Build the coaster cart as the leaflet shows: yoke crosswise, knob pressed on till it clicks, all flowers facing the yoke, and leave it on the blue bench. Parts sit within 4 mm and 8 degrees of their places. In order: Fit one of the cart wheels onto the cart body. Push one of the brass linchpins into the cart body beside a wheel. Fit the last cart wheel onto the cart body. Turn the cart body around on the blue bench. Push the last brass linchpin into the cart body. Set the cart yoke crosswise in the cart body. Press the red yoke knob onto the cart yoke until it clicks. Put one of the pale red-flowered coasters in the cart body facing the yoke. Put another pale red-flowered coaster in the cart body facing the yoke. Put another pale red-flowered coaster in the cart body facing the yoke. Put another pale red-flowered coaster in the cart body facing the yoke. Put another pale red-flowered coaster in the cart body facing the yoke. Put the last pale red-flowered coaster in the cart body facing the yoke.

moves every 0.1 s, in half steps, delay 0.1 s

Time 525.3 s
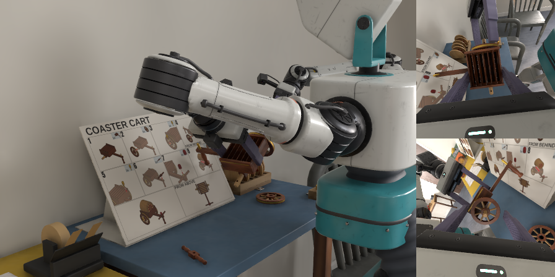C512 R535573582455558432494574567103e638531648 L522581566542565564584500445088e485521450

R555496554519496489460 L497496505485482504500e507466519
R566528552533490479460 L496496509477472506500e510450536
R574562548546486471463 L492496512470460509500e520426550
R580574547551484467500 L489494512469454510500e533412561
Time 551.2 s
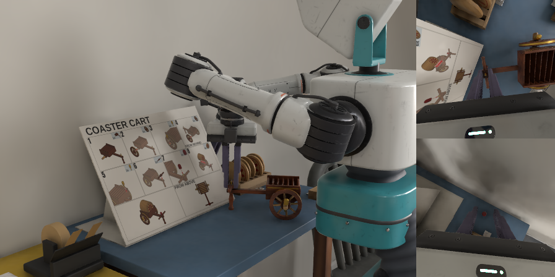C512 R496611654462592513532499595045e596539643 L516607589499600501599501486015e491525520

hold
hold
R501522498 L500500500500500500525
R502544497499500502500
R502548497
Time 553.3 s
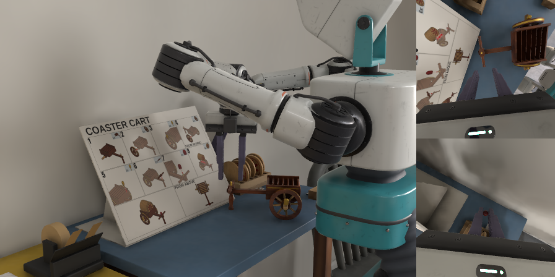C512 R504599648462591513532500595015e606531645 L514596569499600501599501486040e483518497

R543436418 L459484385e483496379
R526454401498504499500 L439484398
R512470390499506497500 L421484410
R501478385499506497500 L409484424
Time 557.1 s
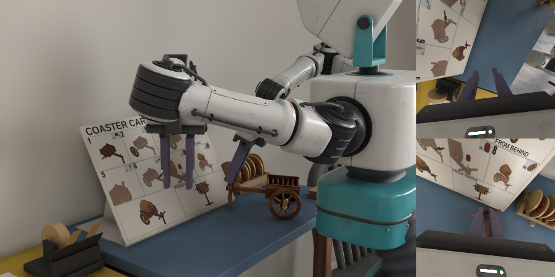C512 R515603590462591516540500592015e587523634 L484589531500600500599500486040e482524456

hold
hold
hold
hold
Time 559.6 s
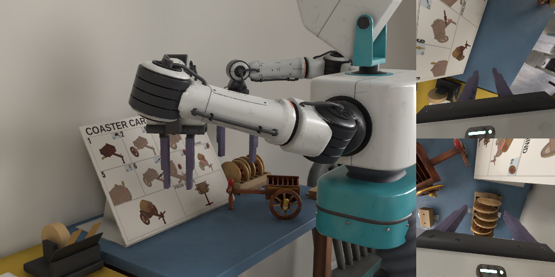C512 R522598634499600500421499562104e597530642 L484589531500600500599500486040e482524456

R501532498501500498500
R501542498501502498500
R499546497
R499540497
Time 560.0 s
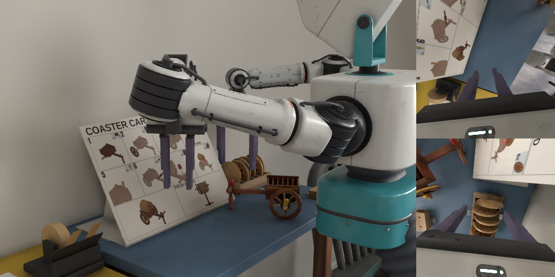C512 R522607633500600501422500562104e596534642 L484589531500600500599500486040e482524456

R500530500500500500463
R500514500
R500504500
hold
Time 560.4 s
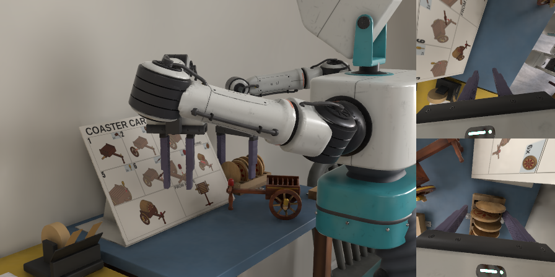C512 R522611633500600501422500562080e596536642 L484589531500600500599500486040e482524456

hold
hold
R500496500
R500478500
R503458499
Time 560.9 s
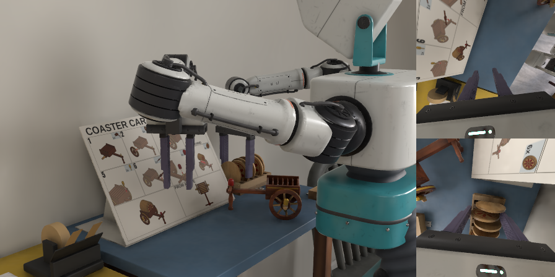C512 R522610633500600501422500562080e596535642 L484589531500600500599500486040e482524456

R514438490e513464499
R527426477
R547428459498502499500
R564440444498506499500
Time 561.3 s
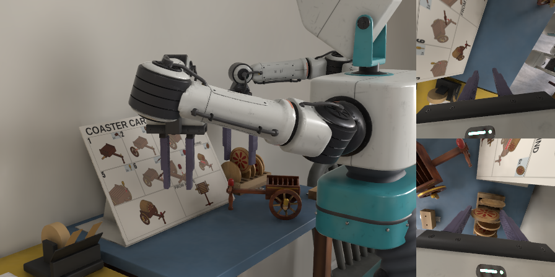C512 R526596630500600501422499563080e602527643 L484589531500600500599500486040e482524456

R568452432498520499500
R564464420498536499500
R555482409498556499500e518470495
R547498402498572499500e505466489
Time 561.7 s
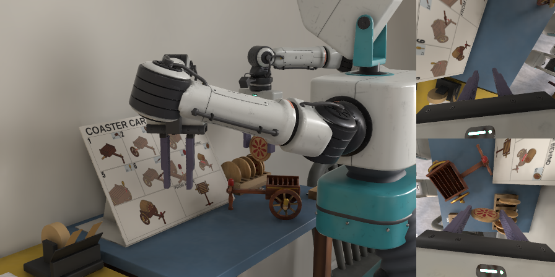C512 R540586614499600501437499577080e610521644 L484589531500600500599500486040e482524456

R545504398498578499500
R546506401497578501500
R543506408497574501500
R539510420497562501500
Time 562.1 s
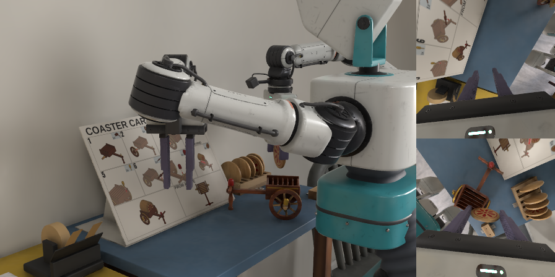C512 R551587592499600501490499599080e608514640 L484589531500600500599500486040e482524456

R534518450497538501500
R526522479498516499500
R513514495498504499500
hold
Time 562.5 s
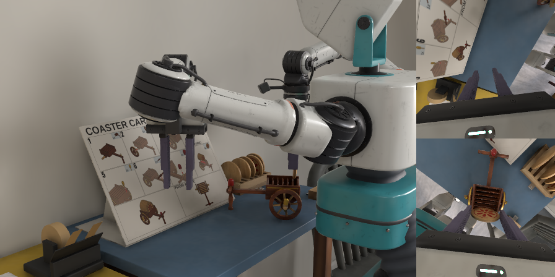C512 R557590583499600500514500599080e607512639 L484589531500600500599500486040e482524456

hold
hold
hold
R497506501
R496512502501498498500
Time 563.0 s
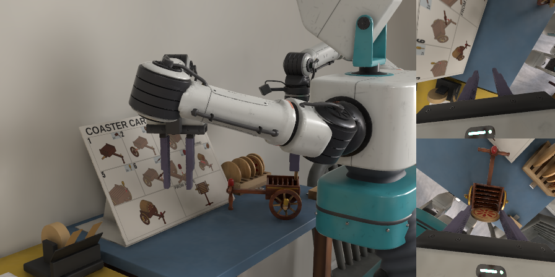C512 R557591583499600500514500599080e607512639 L484589531500600500599500486040e482524456

R499516502e494498498
R500518500
R500522500
R500524500
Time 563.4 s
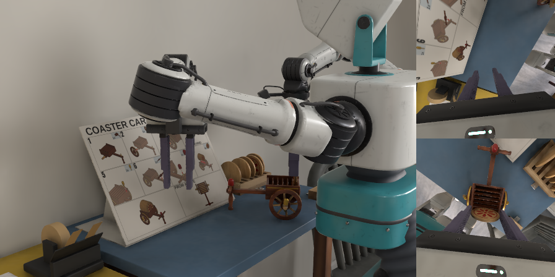C512 R557595583500600501513499599080e605513639 L484589531500600500599500486040e482524456

R500524500
R500520500
hold
R500502500
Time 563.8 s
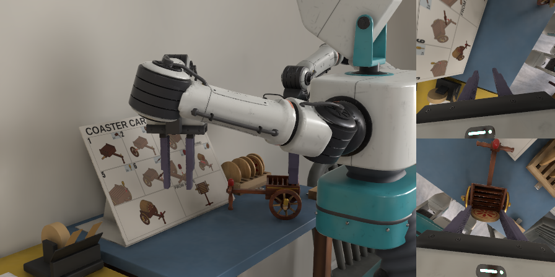C512 R557599583500600501513499599080e604515639 L484589531500600500599500486040e482524456

hold
hold
R500500500498500499524
hold
hold
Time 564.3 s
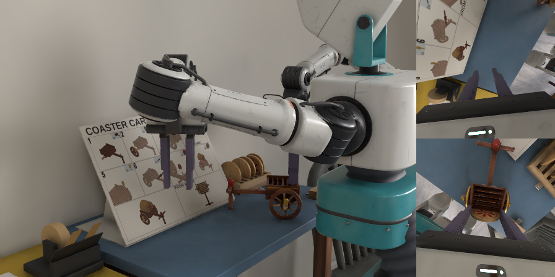C512 R557599583500600500513500599085e604515640 L484589531500600500599500486040e482524456

hold
hold
hold
R500488500
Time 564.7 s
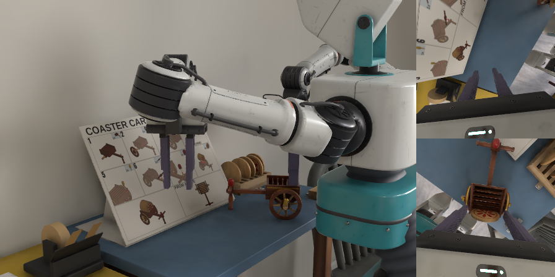C512 R557599583500600500513500599104e604515640 L484589531500600500599500486040e482524456

R500464500
R493446510500494500500
R479442527500484500500
R458460551500468500500
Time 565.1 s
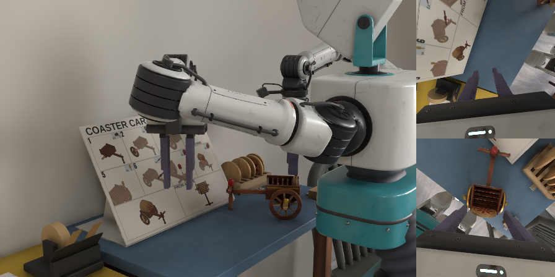C512 R555589586500600500507500600104e607513639 L484589531500600500599500486040e482524456

R438492577500454500500
R427514590500446500500e488532511
R424520594502442501500
R424520594502440501500
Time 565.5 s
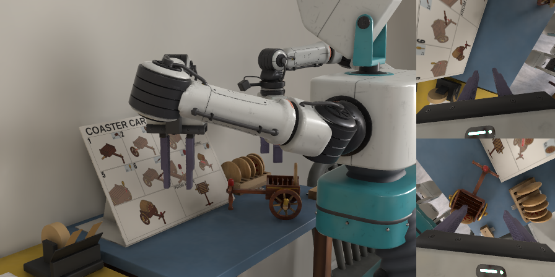C512 R540589605500600499469501595104e605519642 L484589531500600500599500486040e482524456

R423520595502440501500
R423520595502442501500
R424520591502444501500
R437522576503452502500
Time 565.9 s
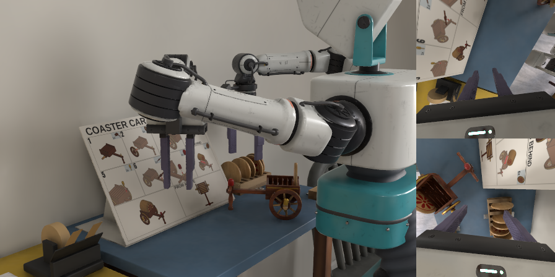C512 R523594625501600499431502572104e596527641 L484589531500600500599500486040e482524456

R458528551503468502500
R478524526503484502500
R490512510502494501500
hold
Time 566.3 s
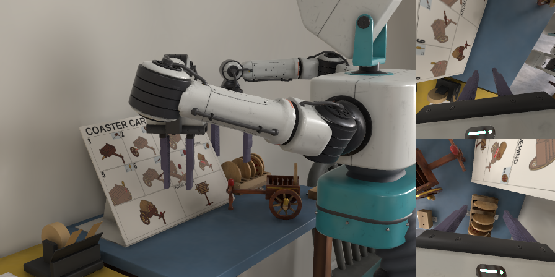C512 R517598633501600500420501560104e592531639 L484589531500600500599500486040e482524456

hold
hold
hold
R499516497
R499532497502502501500
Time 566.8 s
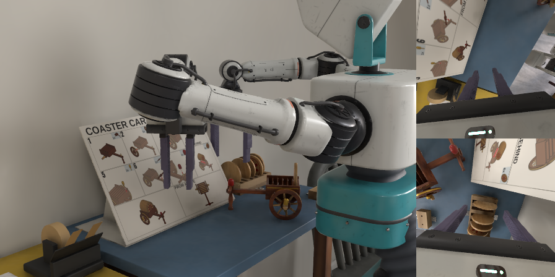C512 R517598633500600500420500560104e592531639 L484589531500600500599500486040e482524456

R499544497502504501500e501512503
R501546498500504500500e499512502
R501540498
R500530500499500502463
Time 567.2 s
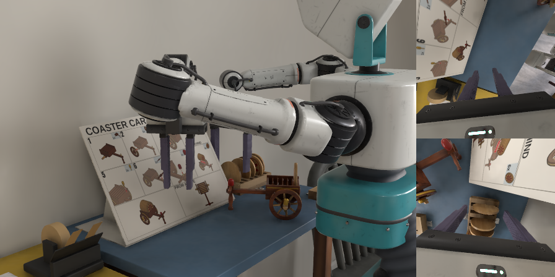C512 R517608632500600500422500562104e591534640 L484589531500600500599500486040e482524456

R500514500
R500504500
hold
hold
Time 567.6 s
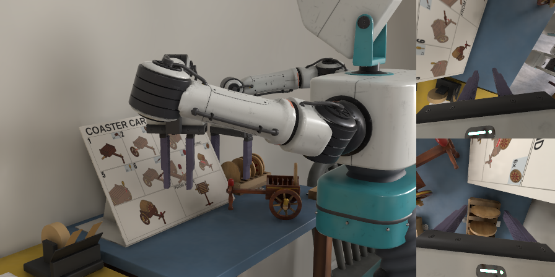C512 R517611632499600500422500562093e592535640 L484589531500600500599500486040e482524456

hold
R500494500
R500474500
R502450497500498500500
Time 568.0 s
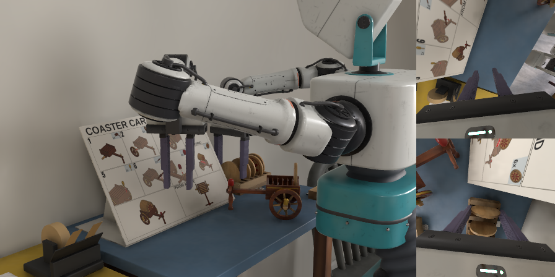C512 R517610632500600500422500562080e592534640 L484589531500600500599500486040e482524456

R512428482500478500500
R525418464501454498500
R536426447501430498500
R545442437500412500500
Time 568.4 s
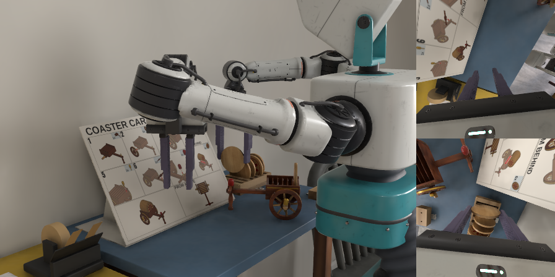C512 R521594626499600501409499541080e596527640 L484589531500600500599500486040e482524456

R548450433498404499500
R549450432499404497500e519478501
R547450430499404497500e514476497
R549450432499404497500e511482498
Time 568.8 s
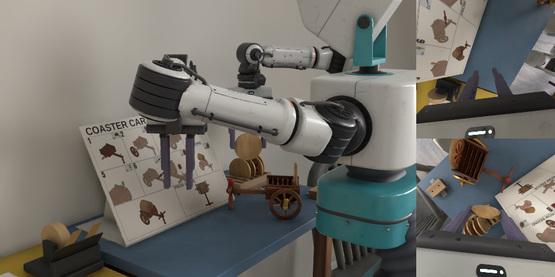C512 R531582611499600501405499469080e601522641 L484589531500600500599500486040e482524456

R549452432498404499500e507486497
R546458432498406499500e501488496
R548490429499410497500e494500498
R550528430499420497500e491516503
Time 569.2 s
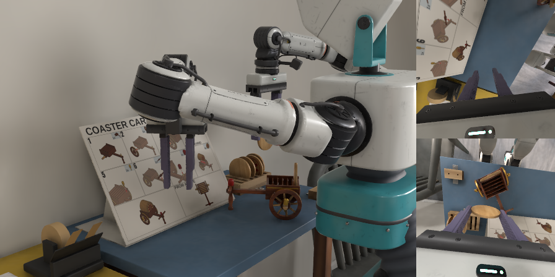C512 R542573596499600500450500414080e601520641 L484589531500600500599500486040e482524456

R542562442498444499500e490532508
R535580456498468499500e492536509
R530568474498484499500
R523542487
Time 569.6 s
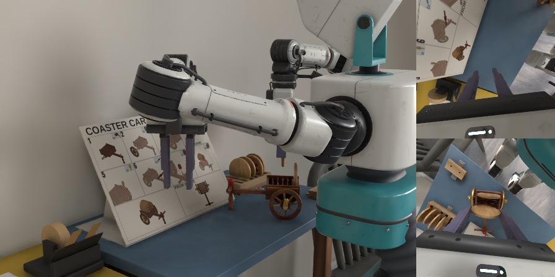C512 R551587585500600500486500401080e600527642 L484589531500600500599500486040e482524456

R513520495
R504506501500500500500
hold
hold
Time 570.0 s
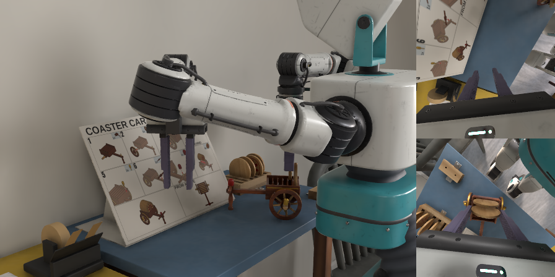C512 R554591584500600500487500401080e601528643 L484589531500600500599500486040e482524456

R500506500
R502512501
R502516501
R500518500
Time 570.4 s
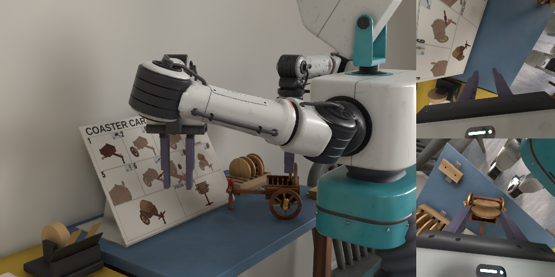C512 R554593584500600500487500401080e601529643 L484589531500600500599500486040e482524456

R500522500
R500524500
R501522498
R500520500
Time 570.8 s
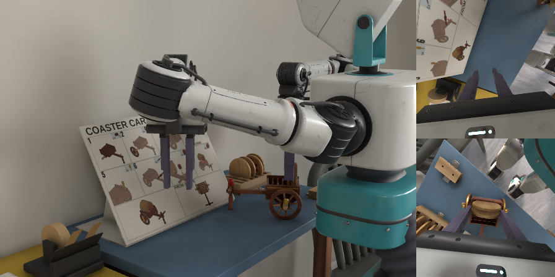C512 R554598584500600500487500401080e600532644 L484589531500600500599500486040e482524456

R500512500
hold
hold
R500500500500500500524
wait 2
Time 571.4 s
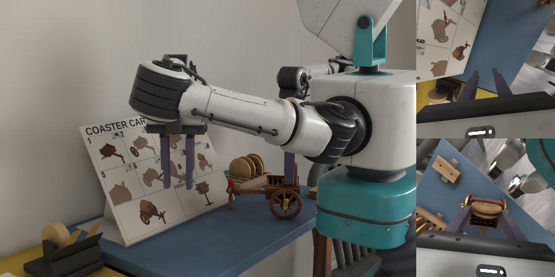C512 R554599584500600500487500401080e600533644 L484589531500600500599500486040e482524456

hold
hold
hold
R500496500
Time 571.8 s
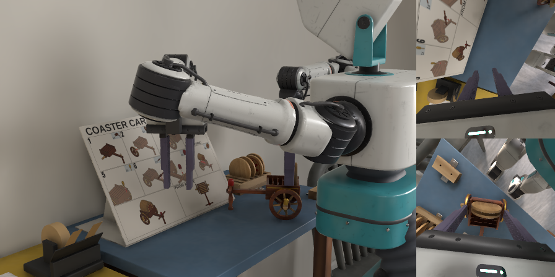C512 R554599584500600500487500401104e600533644 L484589531500600500599500486040e482524456

R500476500
R498452503500502500500
R490442518500518500500e514466497
R483446536501538498500e519470501
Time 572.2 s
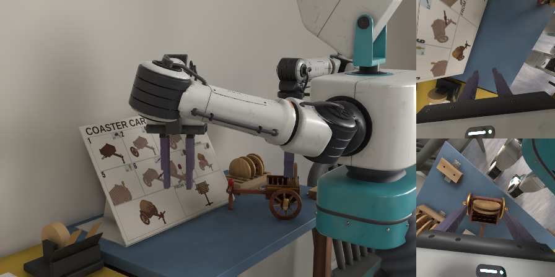C512 R553591586500600500481500402104e602528643 L484589531500600500599500486040e482524456

R470472562500564500500e525486505
R460502584500584500500e528500509
R454514592500594500500e519508508
R454516592500594500500e511508505
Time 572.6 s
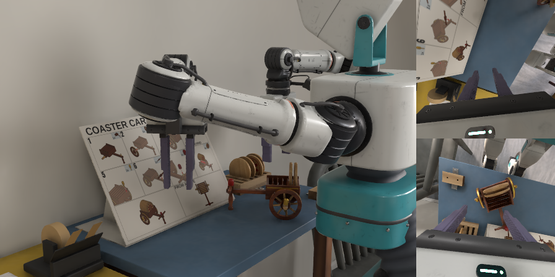C512 R545588602500600499429500430104e607527645 L484589531500600500599500486040e482524456

R454516592502594501500e508502503
R454516592502596501500
R454514592502596501500
R454516592502594501500
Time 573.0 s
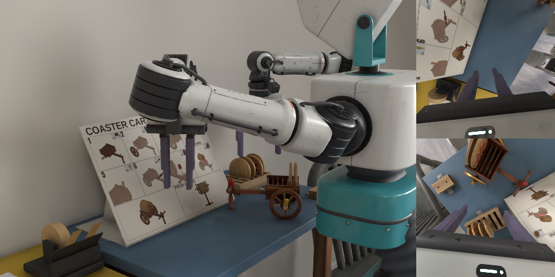C512 R535592623500600499400500496104e606529645 L484589531500600500599500486040e482524456

R455516591502592501500
R457516585502586501500
R468522561502564501500
R481526535502538501500
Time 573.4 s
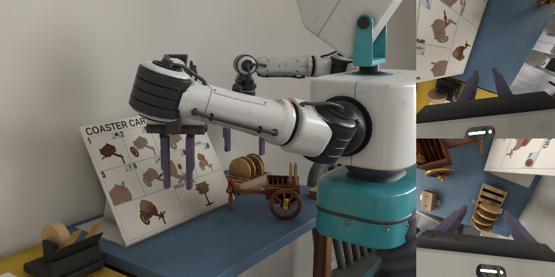C512 R526596641500600499417501555104e601531644 L483589531500600500599500486040e482524456

R492518516502516501500
R497506505
hold
hold
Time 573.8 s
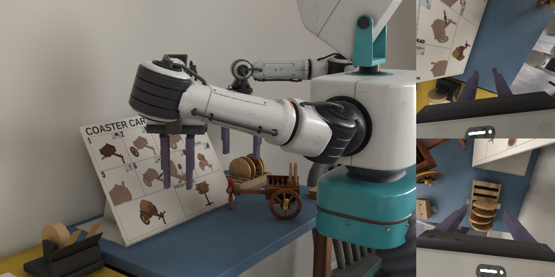C512 R525598643500600500421500562104e600532644 L484589531500600500599500486040e482524456

hold
hold
R499516497
R499534497500502500500
R501544498
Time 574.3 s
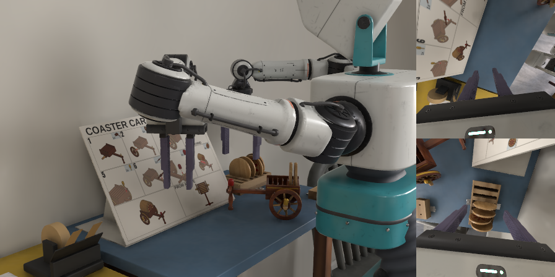C512 R525600642500600500421500561104e600534644 L484589531500600500599500486040e482524456

R501546498
R501540498e499512502
R500530500500500500463e500504500
R498514499
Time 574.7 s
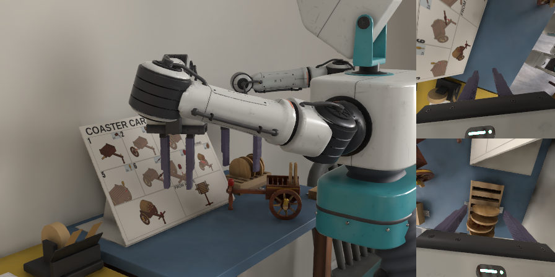C512 R525610642500600500422500562104e600537644 L484589531500600500599500486040e482524456

hold
hold
hold
hold
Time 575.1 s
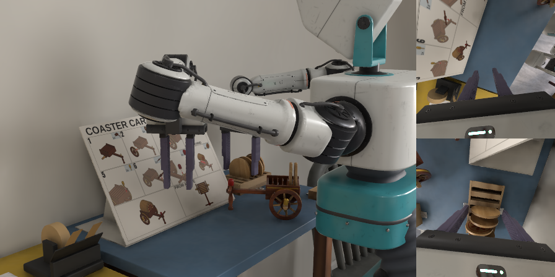C512 R525611642500600500422500562080e600537644 L484589531500600500599500486040e482524456

R500496500
R500476500
R501450496500498500500
R500432476500484500500
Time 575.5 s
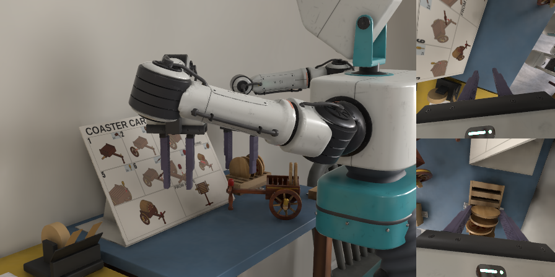C512 R525607642500600500421500562080e600534644 L484589531500600500599500486040e482524456

R498422450500466500500
R498422424500450500500
R500428408501436498500
R505428404501428498500
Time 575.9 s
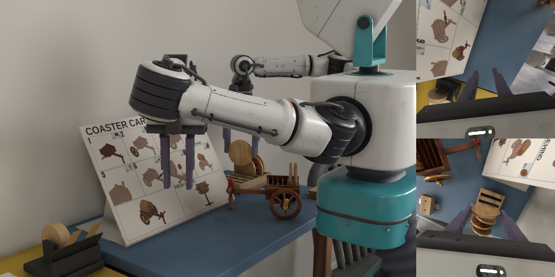C512 R525590629499600500407499535080e598527641 L484589531500600500599500486040e482524456

R510424407498424499500
R517422410498420499500
R523428412498416499500e489462481
R532456418498412499500
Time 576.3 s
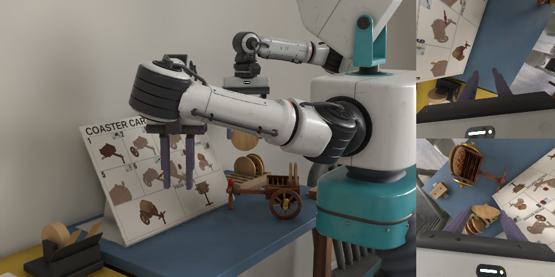C512 R528573608499600501403500476080e595519637 L484589531500600500599500486040e482524456

R541490422498408499500
R552534434498406499500
R560566444498406499500
R561578452498412499500 L500500500
